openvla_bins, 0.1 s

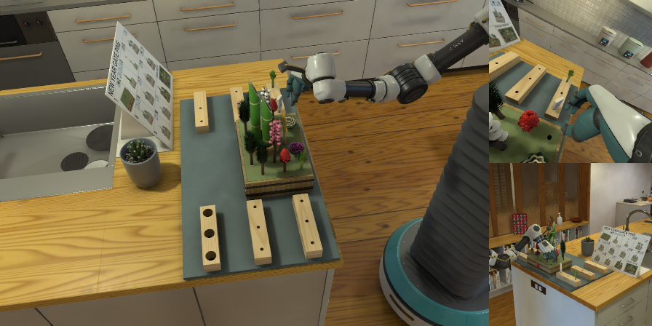R 153 -210 1412, -19 67 71, -7 -73 67, 25, tips 15 27 125, 24 67 125, 6 67 125, -10 41 66, -21 39 60. Base. Camera 1054, -6 -67 -74

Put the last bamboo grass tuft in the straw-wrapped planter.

128 118 139 128 127 126 69 128 128 128 128 128 128 128 128 128 128 128 128 128 128 128 128 128 128
